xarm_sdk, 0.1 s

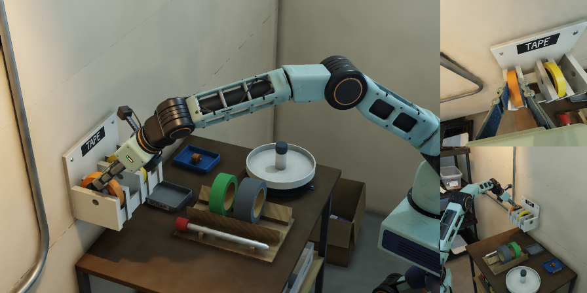R 607 552 258, 66 17 -73, 26 -97 1, 23. Base. Camera -394 1351 1176, 53 -64 -56, -77 -63 -1
arm.set_servo_cartesian([607.3, 552.5, 257.8, 179.4, -43.3, 15.4])
arm.set_gripper_position(143)
base.move(0.0, 0.0, 0.0)

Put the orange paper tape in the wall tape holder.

arm.set_servo_cartesian([608.9, 552.5, 251.1, 179.4, -43.3, 15.4])
arm.set_gripper_position(0)
base.move(-0.1, 0.2, 0.0)
